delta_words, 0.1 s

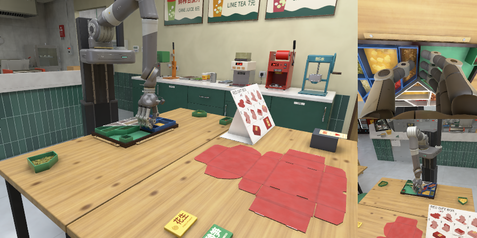R -158 386 1216, -2 100 -4, -60 -4 -80, 12, tips 0 -19 176, 30 17 178, 0 17 178, -30 17 178. Base. Camera 448, 1 28 96, 100 -2 0

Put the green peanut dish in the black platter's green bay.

R right 5 up 15 away 2 ccw 1 open 4t500498500i500502500m500502500r500502500
